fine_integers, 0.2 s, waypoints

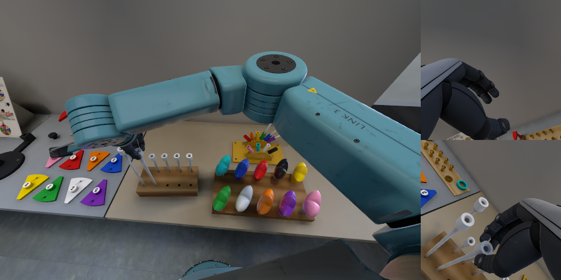R 447 118 266, 0 0 -100, 100 -4 0, 15, tips 15 28 124, 24 60 125, 7 57 125. L 508 300 656, 35 0 -94, -94 0 -35, 36, tips 15 -21 124, 24 -72 125, 7 -72 125. Base. Head -13 48. Camera 125 -18 624, 65 -15 -74, -23 -97 0
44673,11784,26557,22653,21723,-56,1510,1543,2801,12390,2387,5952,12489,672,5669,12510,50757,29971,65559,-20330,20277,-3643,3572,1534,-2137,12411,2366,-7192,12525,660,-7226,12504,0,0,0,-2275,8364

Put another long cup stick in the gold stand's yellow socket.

44673,11783,27557,22653,21716,-64,10,1529,3509,12224,2300,5727,12396,572,5369,12410,50756,29972,65560,-20331,20277,-3643,3549,1537,-2188,12430,2372,-7150,12528,638,-7152,12518,6,-2,-1,-2267,8362
